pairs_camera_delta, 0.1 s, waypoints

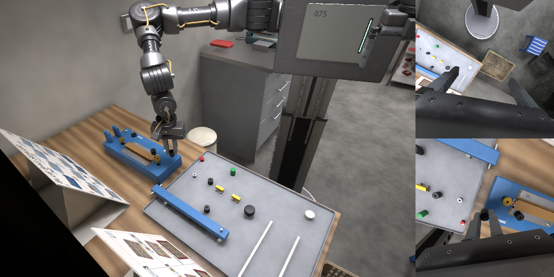R -135 46 885, 3 77 63, -100 -1 6, 18. L 463 -189 604, 2 77 64, 96 17 -24, 110. Camera 714, -2 -77 -64

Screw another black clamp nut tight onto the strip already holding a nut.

R: position x=-110 y=-42 z=+56 rotation rx=-0.6 ry=-20.9 rz=-17.0 grip=-18 | L: position x=+1 y=+0 z=+0
